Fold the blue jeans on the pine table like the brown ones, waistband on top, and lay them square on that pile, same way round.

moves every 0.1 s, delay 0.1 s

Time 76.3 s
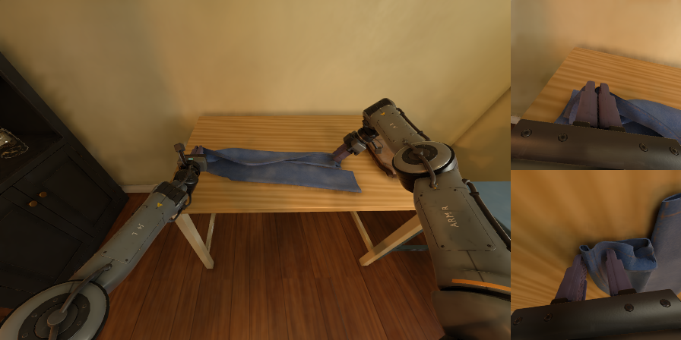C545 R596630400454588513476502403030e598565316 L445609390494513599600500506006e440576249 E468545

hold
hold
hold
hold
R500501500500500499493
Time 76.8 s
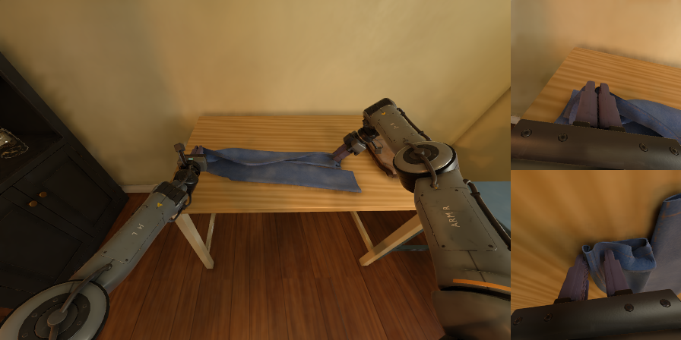C545 R596630400454588513476502403025e598565316 L445609390494513599600500506006e440576249 E468545

hold
R500500500500500500500
hold
R500501500
R500501500500500500495
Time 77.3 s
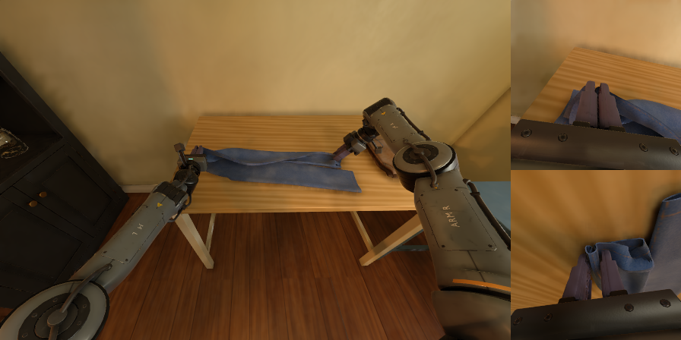C545 R596630400455588513476502403018e598565316 L445609390494513599600500506006e440576249 E468545

hold
hold
R500500500500500500493
R500500500500500500493
R500501500500500500503
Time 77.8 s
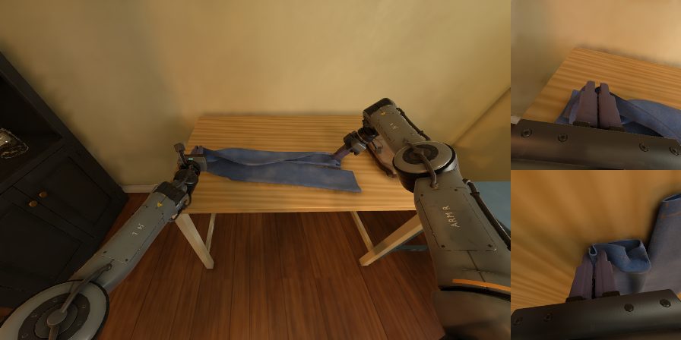C545 R596630400455588513476501403006e598565316 L445609390494513599600500506006e440576249 E468545

R500501500500500500495
hold
hold
hold
hold
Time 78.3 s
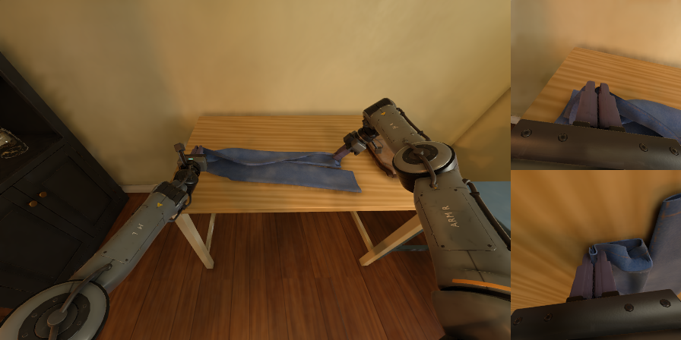C545 R596630400455588513476501403004e597565316 L445609390494513599600500506006e440576249 E468545

hold
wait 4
R500495500502501499500
R500491500504502498500
R500487497505502497500e523489490
R499483495505502497500e542489482
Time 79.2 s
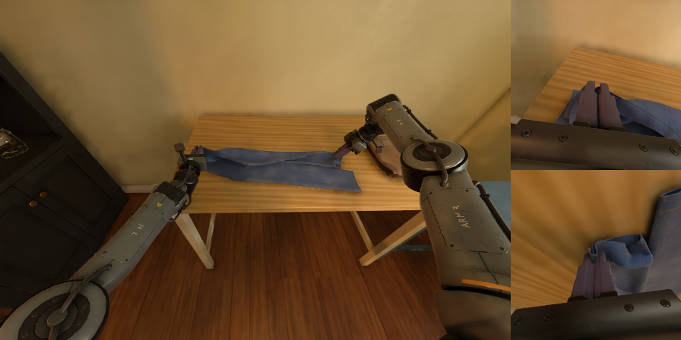C545 R596627400457589518473507404004e603562314 L445609390494513599600500506006e440576249 E468545

R500479494506502496500
R501478493508503496500
R500479491509503496500
R500481489509503496500
R499483488508502497500
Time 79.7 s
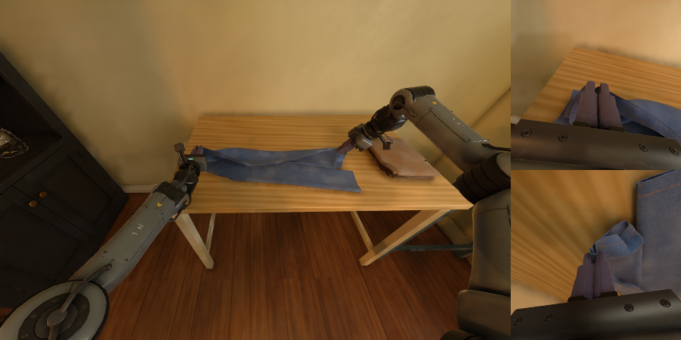C545 R596616395465588533470523408004e627563299 L445609390494514599600500506006e440576249 E468545

R499484486508502497500
R500485484508503497500
R500487483508503497500
R500490482508502496500
R500491481509502496500
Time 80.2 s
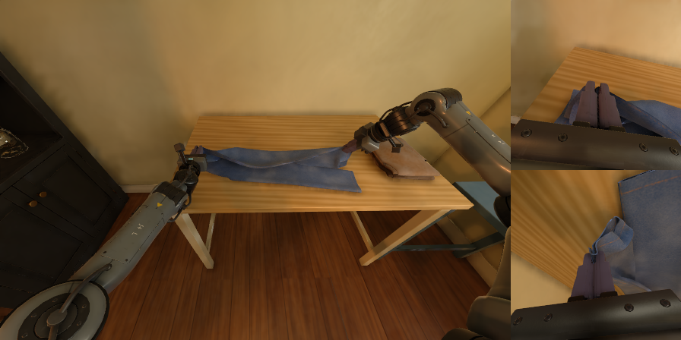C545 R596608386473583548467539414004e640569287 L445609390494514599600500506006e440576249 E468545

R500493480508502497500
R500495480508502497500
R500498480508502496500
R500499479509502497500
R500501480509502497500
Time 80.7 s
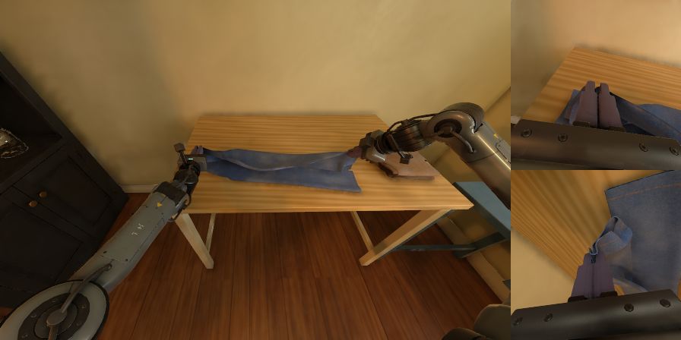C545 R596606375480575562467555423004e647578275 L445609390494514599600500506006e440576249 E468545

R500504480508502497500
R500506481508502497500
R500507482509502496500
R501507484508502497500
R500506489505501498500
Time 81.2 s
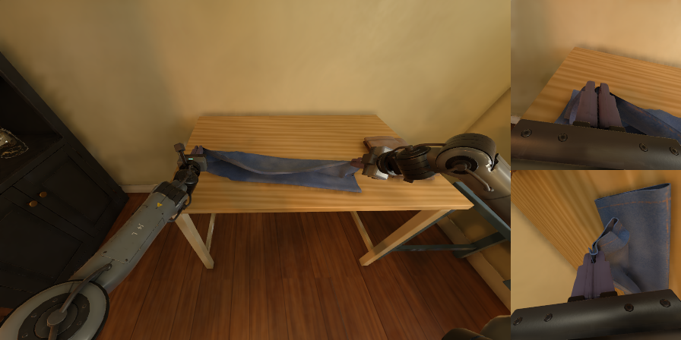C545 R596609365487566574468568434004e652586262 L445609390494514599600500506006e440576249 E468545

R500504495503500499500
R501501499
hold
hold
hold
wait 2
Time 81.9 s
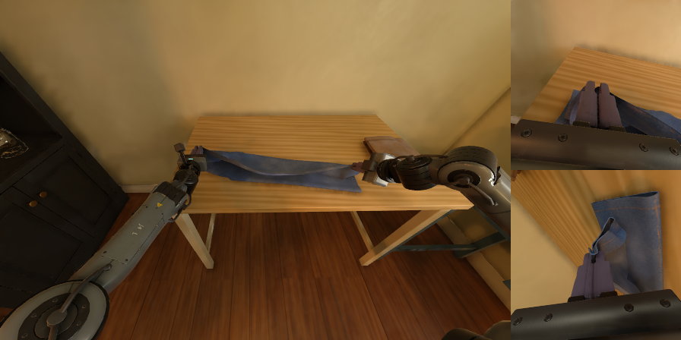C545 R596610363487564576468570436004e653588259 L445609390494514599600500506006e440576249 E468545

R501499507499500500500 L501500501
R502499515
R502499518498499499500 L501500502
R503499516498499499500 L501500502
R503499514498499500500 L502500501
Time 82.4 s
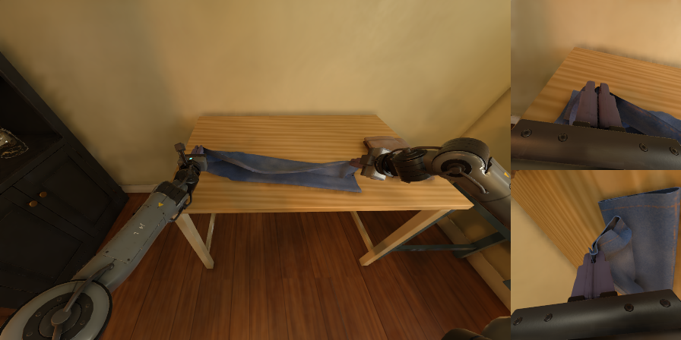C545 R597609370487566574470568434004e651584265 L445609390494513599600500506006e441576249 E468545

R502500513498499500500 L502500500
R503502513
R502504513 L501500500
R502506511499500500500e497501507 L501500500
R502508509e498501505 L501500500
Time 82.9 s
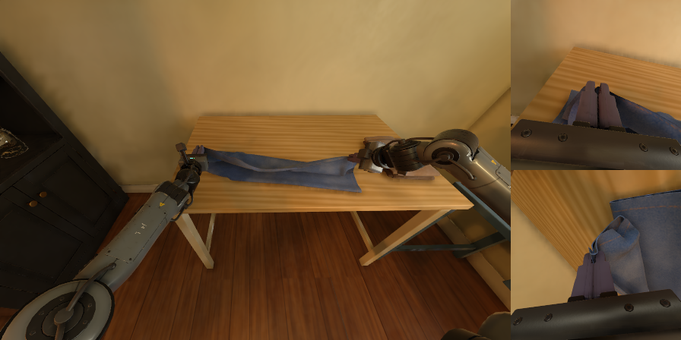C545 R598611377486568572470566431004e650582269 L446609390494513599600500506006e441576249 E468545

R501508505501500499500 Le498505499
R501509499502500499500 L501500500
R501508494503500499500 L501501499
R500508492504500499500 L501501500499501500500
R500508492504500498500 L501502500
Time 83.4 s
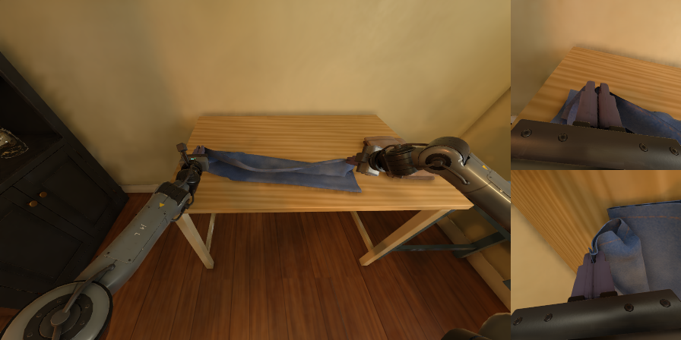C545 R598616376487565575471569434004e651584266 L446610390495514599600500505006e440578249 E468545

R500507492504500498500 L501501499
R500507491504500498500 L501501499
R500507489504501498500 L500502499
R500506488504501498500 L501504498499501500500
R500506488504501498500 L501504498
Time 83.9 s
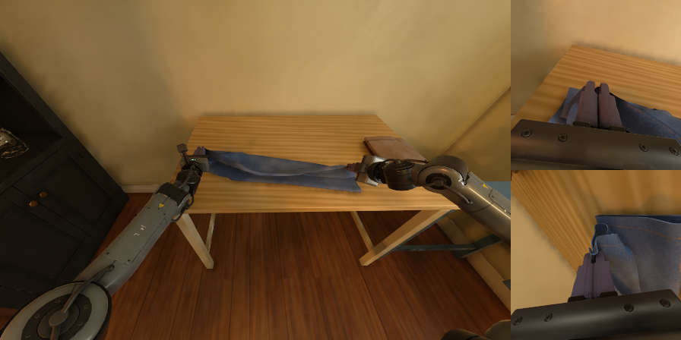C545 R598619371490560579473575440004e653588258 L447611390496515599600500504006e440577249 E468545

R500506488504500498500e502511483 L500503498
R500506489504500497500 L500503498
R500506489504500498500 L501504498499501500500
R500506490503501498500 L501504498
R500505491 L501504498
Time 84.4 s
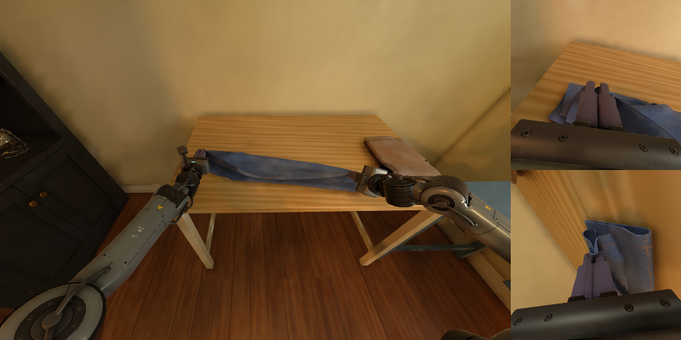C545 R598623364493555583476580445004e654592250 L447613388497516599600500503006e438577248 E468545

R500505491502500499500 L501504498
R501506492502500498500 L501505497499500500500
R500506491502501498500 L501506496
R500505492 L500505497
R500504493502500499500 L500504497499501500500
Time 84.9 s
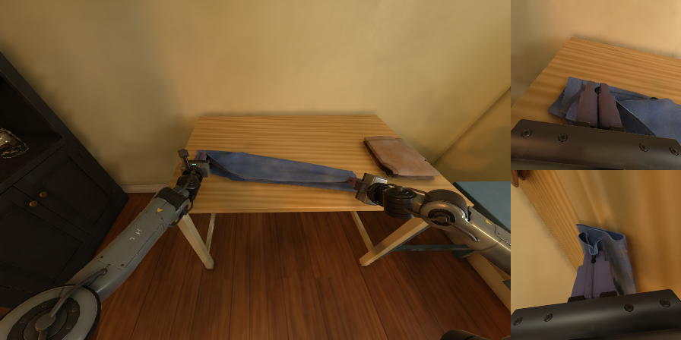C545 R598626360495553585477582448004e654594244 L447616387497517598600500503006e437578248 E468545

R500503496501500499500 L501503498
hold
hold
hold
hold
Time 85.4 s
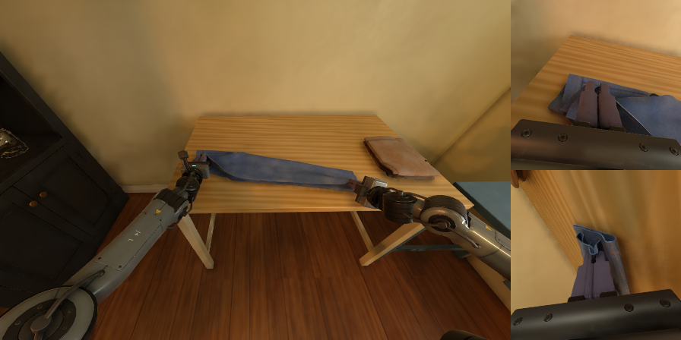C545 R598626359496552585478583448004e654594243 L448616386498518598600500502006e436577247 E468545

hold
R500500500500500500510 L500500500500500500510
hold
hold
hold
hold
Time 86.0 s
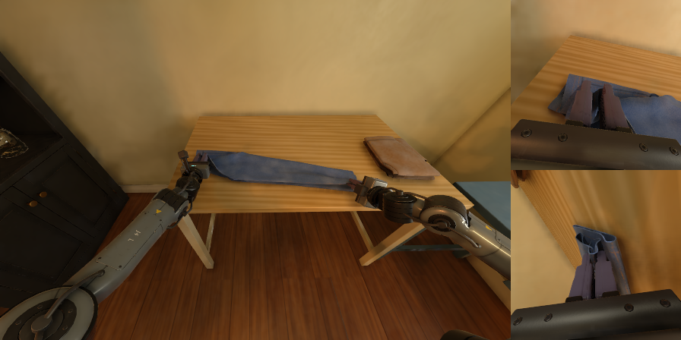C545 R598626359496552585478583448014e654594243 L448616386498518598600500502016e436577247 E468545

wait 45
R500500500500500500506 L500500500500500500514
R500499500
R500498500500500500508 L500500500500500500524
R500498499 L500499498
R500497497 L500499495500500500514
R500496494e499505495 L500499492
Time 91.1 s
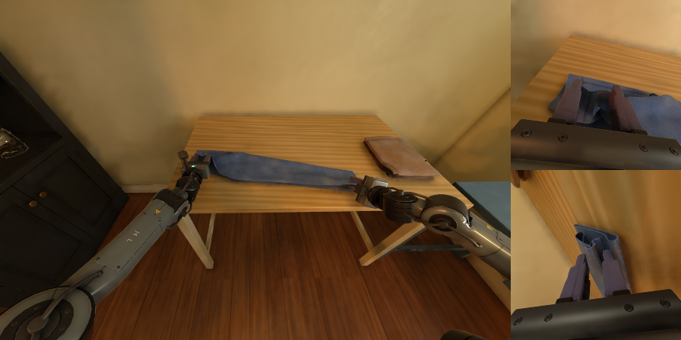C545 R598625358496552585478583448022e654594242 L448616385498518598600500502044e434577247 E468545

R501496491 L500499490
R501494489 L500497486
R501492487 L500494483
R500490485500500500503 L500491481
R500487484500500500508 L500489478
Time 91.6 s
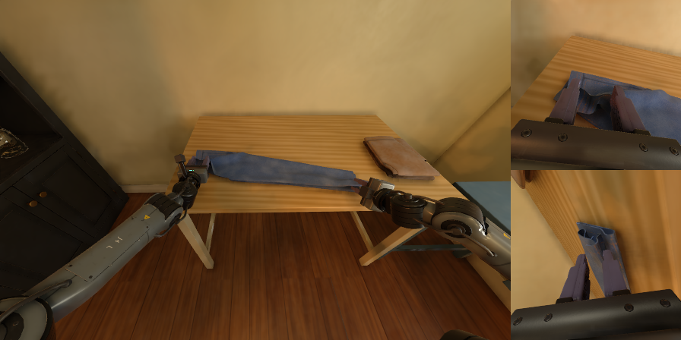C545 R599622352496552585478583449022e654595237 L448614377498518598600500502044e425570242 E468545

R501483483 L500486474
R501480482500500500514 L501484473
R501484486e500497495 L501487481
R500491494 L501492491
R500494499 L500495497
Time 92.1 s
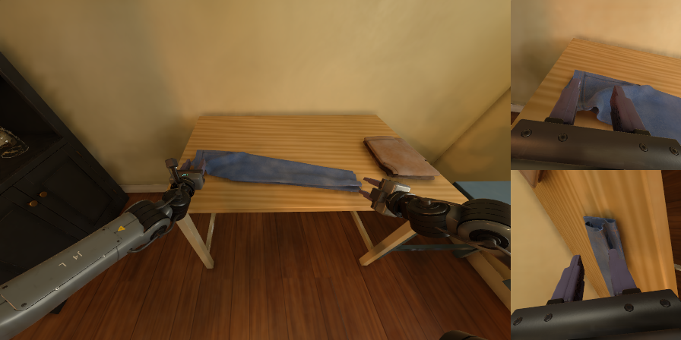C545 R599613344496552585478583449036e655593233 L448607366498518598600500502044e416562235 E468545

R500496499 L500497498
R502496497500501500500e495520504 L500498496
R504496496e485547512 L500497495
R501496497e477559521 L499496496
R497497499e471555530 L500496497
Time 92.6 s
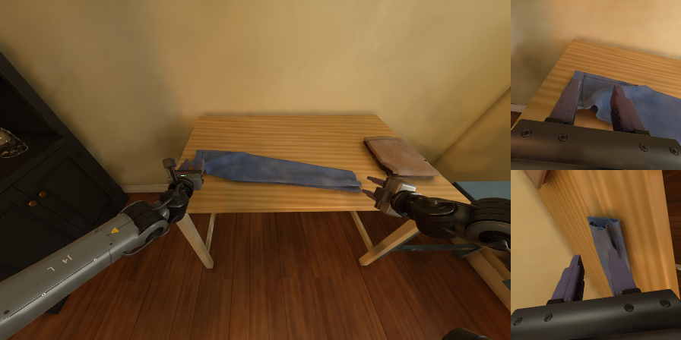C545 R600611342496552586477583449036e649609238 L448605364498518598600500502044e414561234 E468545

R496497500500499500500e478535525 L500496498
Re491512512 L500497497
L501498496
L501497496
L500498497
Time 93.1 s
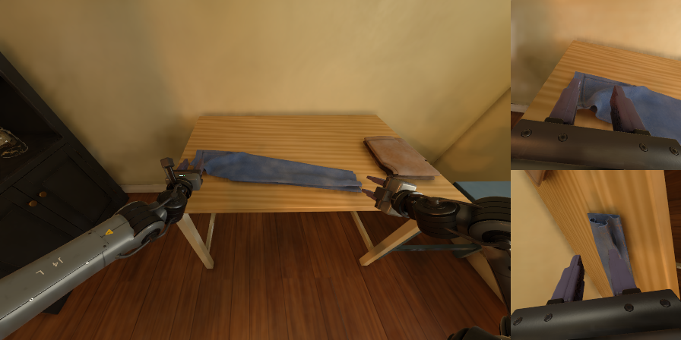C545 R599610342495552586478583449036e643619244 L448603362498518598600500502044e413559232 E468545

hold
hold
hold
L500500500
R499499501 L498500500 B500500499
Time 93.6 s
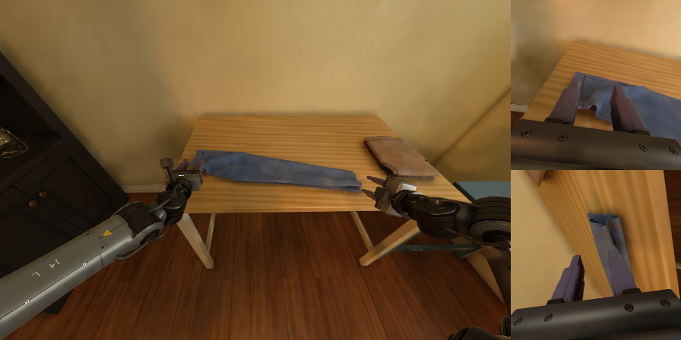C545 R599610342496552586478583449036e643619244 L448603362498518598600500502044e413559232 E468545

R497499502 L497500499500499500500 B500500498
R496500503500499500500 L495500498 B500500496
R495500503 L494500497500499500500e498495497 B500501494
R493500503500498500500 L493500496500499500500 B500501493
R492500504 L491499496501498500500 B500500492
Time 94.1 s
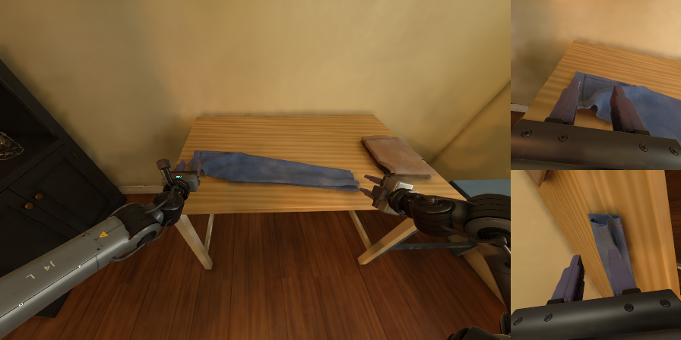C545 R597610344494552585479583448036e644617246 L445603360496518598600500504044e412558231 E468545

R491500505500498500500 L489500495500498500500 B500500491
R490500506500498500500 L489500495500498500500 B500501489
R488500506500497500500e499496511 L487500493500498500500 B500501487
R486500506500497500500e499495513 L485501492500497500500 B500501486
R485500507500497500500e501493513 L484500492500497500500 B501501486
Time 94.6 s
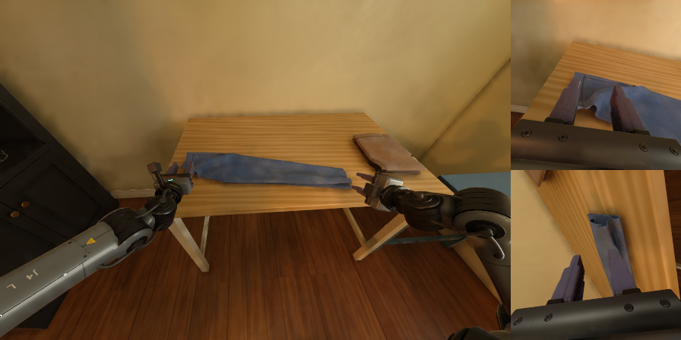C545 R590610347490552585481583447036e645615251 L438603357491517598600500509044e408558227 E468545

R485500508500497500500e501492513 L484500491500497500500 B501501485
R483500508500497500500e501492513 L482500490500497500500 B500501483
R482500508500496500500e501490513 L481500489500496500500 B500502482
R481500507500496500500e501491514 L481500488500496500500 B500502481
R479500508500496500500e500490516 L480499488500496500500 B500501480
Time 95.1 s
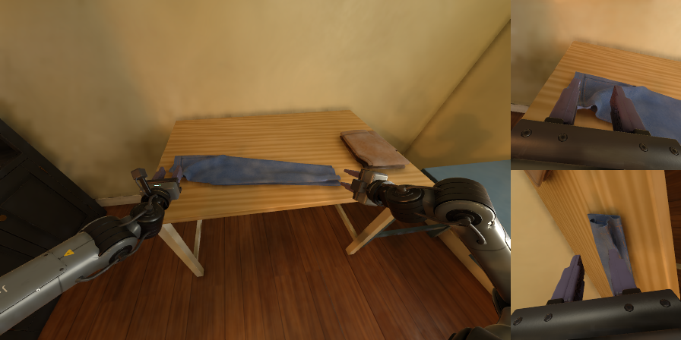C545 R581610351485552584485583446036e645610258 L429603351485518597599500515044e404557222 E468545

R478499509500496500500e500490517 L479499487500496500500 B500501479
R479499508500496500500e500488516 L479500486500496500500 B501501478
R478500507500495500500 L478501485500496500500 B501502478
R476501507500495500500 L477500484500495500500 B500502477
R475500507500495500500 L477500483500495500500 B500502477
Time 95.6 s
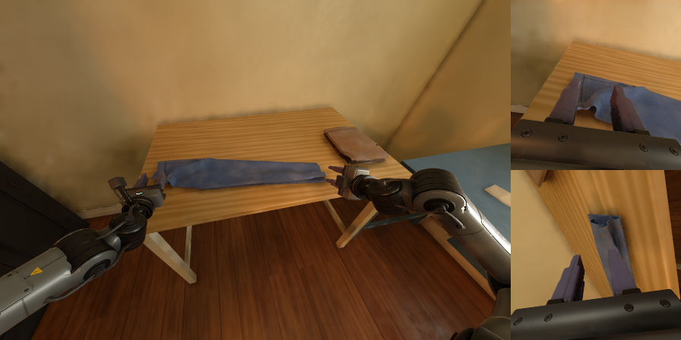C545 R568610355478552583489583445036e645602267 L417603343477517596597500523044e398556214 E468545

R476499507500495500500 L478500483500495500500 B500501477
R475500507500495500500e498482518 L478500483500495500500 B500501476
R474500507500495500500e497480519 L478500482500496500500 B501502475
R474499506500495500500e497476518 L478500481500496500500e493497483 B501502476
R473500505500495500500 L478500480500495500500e493496483 B500502476
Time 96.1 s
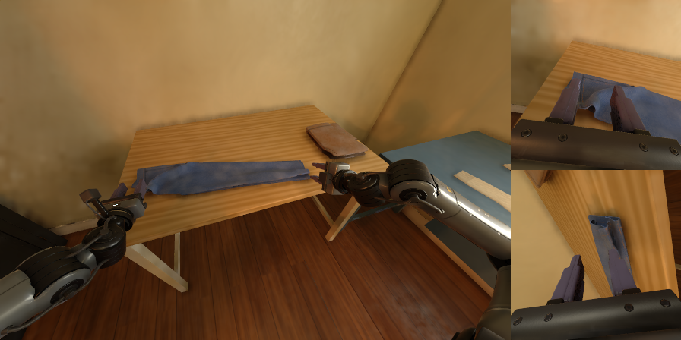C545 R554610359471552580495583444036e644590278 L405603333469518593595500532044e393555204 E468545

R474500505500495500500 L479500480500495500500 B500502476
R476500504500495500500 L480501480500495500500 B500502476
R476500504500496501500 L480500480500495500500 B501501476
R475500504500496501500 L480500480500495500500 B501501476
R474499503500495500500 L481500481500496500500 B500502477
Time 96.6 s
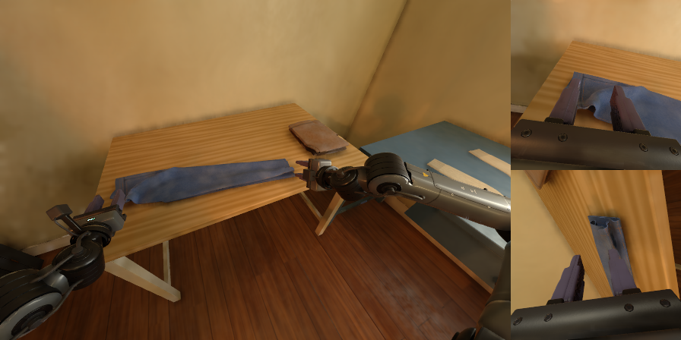C545 R540610361464552577499583444036e640571287 L393603321460517590591500541044e389555194 E468545

R475500502500495500500 L482499480500496500500e495498482 B500502478
R476501501500495500500 L483500479500496500500e496498483 B500502478
R477500501500496500500 L483500481500496500500e496500483 B500501478
R478499502500496500500 L485500482500496500500 B500501479
R479499501500496500500 L486500482500496500500 B501501480
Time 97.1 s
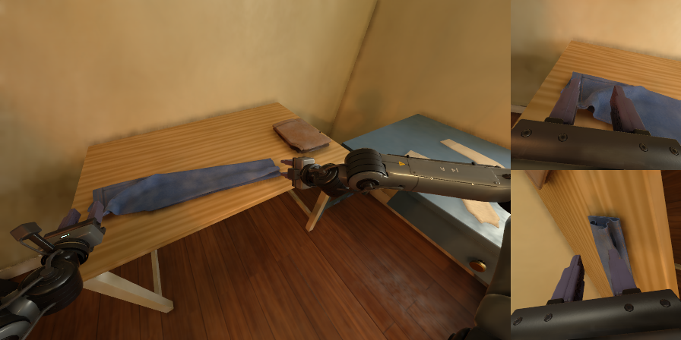C545 R527610362457552574504583444036e630556295 L384603311453517587588500547044e387555184 E468545

R480500500500496500500 L486501482500496500500 B501502481
R480500500500496500500 L486500483500496500500 B500502482
R481500500500497500500 L488500484500496500500 B500501484
R483500499500497500500 L490500484500497500500 B500501485
R485500500500497500500 L491500486500497500500 B500501485
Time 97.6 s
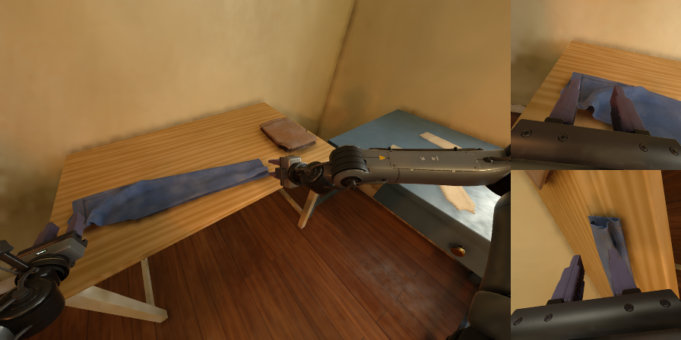C545 R517610362453552571508583445036e622549300 L377603301447518583584500553044e385557175 E468545

R486500500500497500500 L491500487 B500501486
R487500499500498500500 L492500488500498500500e500500491 B500501488
R488499499500498500500 L493500489500498500500e500498491 B501501490
R490500499500498500500 L494500491500498500500 B501500491
R492500500500498500500 L495500493500498500500 B500500492
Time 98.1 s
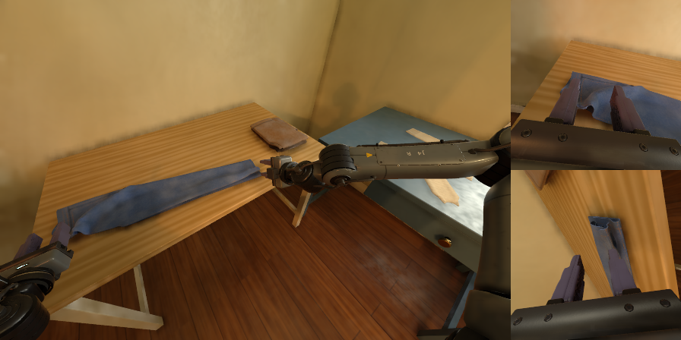C545 R510610362449552569510583445036e616546303 L373603295444518581582500557044e385557170 E468545

R494500500 L497500494 B500501493
R495500499500499500500 L497500494500499500500 B500501494
R495500499 L496500496 B500500496
R497500500 L498500498
hold
